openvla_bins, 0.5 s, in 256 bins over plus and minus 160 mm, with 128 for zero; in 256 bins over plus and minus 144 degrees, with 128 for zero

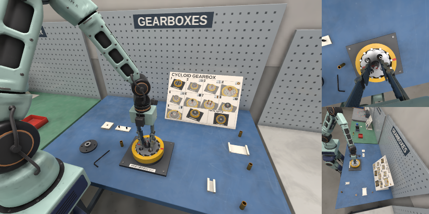R -64 156 673, 4 84 54, 97 11 -24, 36. Base. Camera 584, -3 -84 -54

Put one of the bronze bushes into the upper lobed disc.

100 95 119 128 130 129 59 128 128 128
